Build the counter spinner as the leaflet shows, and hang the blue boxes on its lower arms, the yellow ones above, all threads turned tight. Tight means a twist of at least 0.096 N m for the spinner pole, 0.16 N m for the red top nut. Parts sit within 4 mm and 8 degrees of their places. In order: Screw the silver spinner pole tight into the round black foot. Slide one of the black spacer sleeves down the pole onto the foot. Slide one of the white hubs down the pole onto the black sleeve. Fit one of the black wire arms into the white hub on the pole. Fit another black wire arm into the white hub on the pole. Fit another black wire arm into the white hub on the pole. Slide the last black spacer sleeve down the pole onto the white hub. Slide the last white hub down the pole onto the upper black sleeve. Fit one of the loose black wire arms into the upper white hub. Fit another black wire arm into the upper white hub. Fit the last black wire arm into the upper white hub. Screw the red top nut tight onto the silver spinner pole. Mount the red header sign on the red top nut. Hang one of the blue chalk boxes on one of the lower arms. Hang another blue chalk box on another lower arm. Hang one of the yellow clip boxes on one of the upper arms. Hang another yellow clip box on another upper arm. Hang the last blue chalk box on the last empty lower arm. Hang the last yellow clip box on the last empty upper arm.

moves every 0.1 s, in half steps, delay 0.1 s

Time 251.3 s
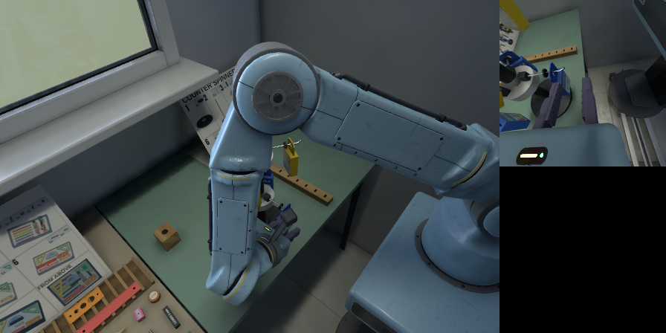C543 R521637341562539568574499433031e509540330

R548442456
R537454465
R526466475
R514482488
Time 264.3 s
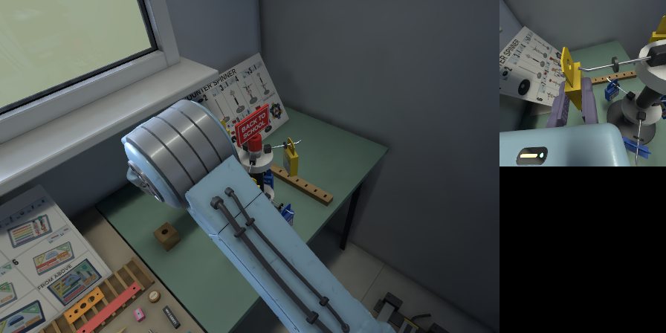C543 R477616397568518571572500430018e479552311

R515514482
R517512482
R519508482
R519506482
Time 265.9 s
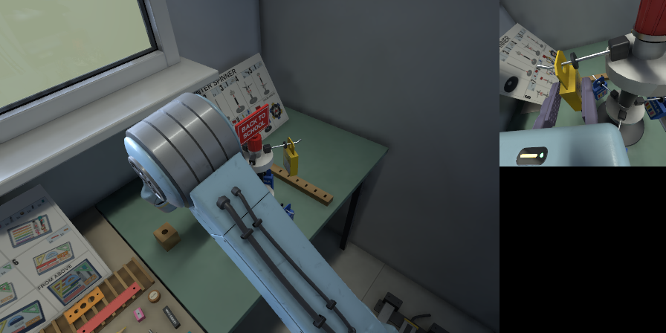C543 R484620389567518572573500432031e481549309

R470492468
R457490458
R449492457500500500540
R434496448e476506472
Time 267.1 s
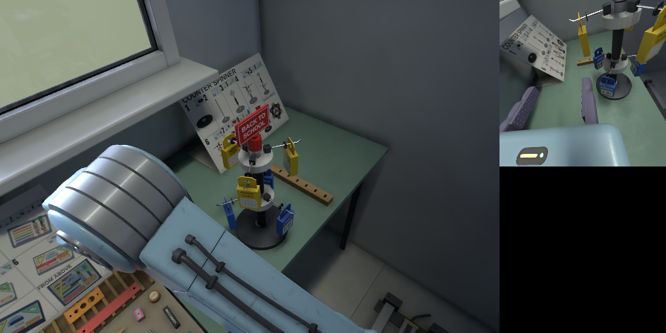C543 R452618364567518572573500432071e467553293

hold
hold
hold
hold
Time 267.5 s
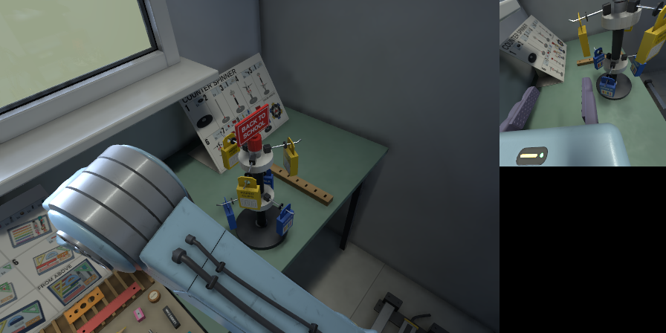C543 R453618364567518572573500432071e467553293

hold
hold
hold
hold
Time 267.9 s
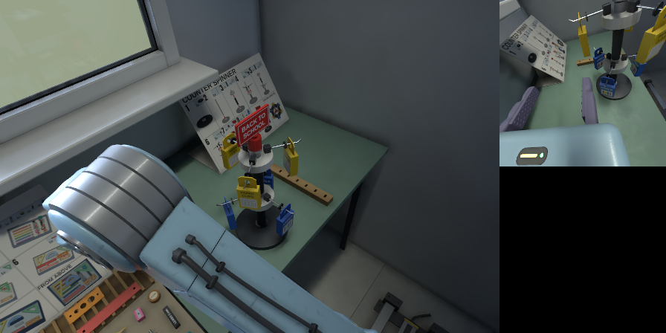C543 R453618364567518572573500432071e467553293

done
